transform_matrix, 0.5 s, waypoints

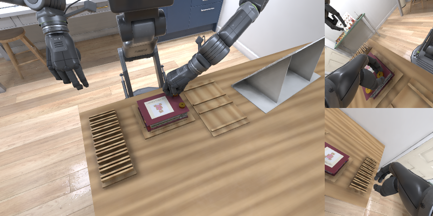R 421 -289 198, 0 0 -100, 100 1 0, 10, tips 15 34 124, 24 59 125, 7 59 125, -10 40 66, -22 39 60. L 431 18 60, 0 -2 -100, 23 97 -2, 15, tips 16 -32 123, 24 -61 124, 5 -63 125, -10 -42 57, -22 -41 51. Base. Camera 863 -176 556, -59 19 -79, 31 95 0
right matrix: -0.011 1.000 0.000 0.421 1.000 0.011 0.001 -0.289 0.001 0.000 -1.000 0.198; gripper: 0.010; thumb: 0.015 0.034 0.124; index: 0.024 0.059 0.125; middle: 0.007 0.059 0.125; ring: -0.010 0.040 0.066; little: -0.022 0.039 0.060
left matrix: -0.973 0.232 -0.005 0.431 0.233 0.972 -0.016 0.018 0.001 -0.017 -1.000 0.060; gripper: 0.015; thumb: 0.016 -0.032 0.123; index: 0.024 -0.061 0.124; middle: 0.005 -0.063 0.125; ring: -0.010 -0.042 0.057; little: -0.022 -0.041 0.051
base: 0.000 0.000 0.000

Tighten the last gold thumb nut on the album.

right matrix: -0.011 1.000 0.000 0.422 1.000 0.011 0.002 -0.290 0.002 0.000 -1.000 0.197; thumb: 0.016 0.034 0.125; index: 0.025 0.059 0.125; middle: 0.007 0.060 0.125; little: -0.021 0.039 0.059
left matrix: -0.250 0.968 -0.022 0.432 0.968 0.250 0.001 0.017 0.006 -0.021 -1.000 0.061; gripper: 0.000; thumb: 0.014 -0.052 0.116; index: 0.022 -0.054 0.122; middle: 0.005 -0.053 0.121; ring: -0.011 -0.043 0.056; little: -0.022 -0.042 0.051
base: 0.001 -0.001 0.000
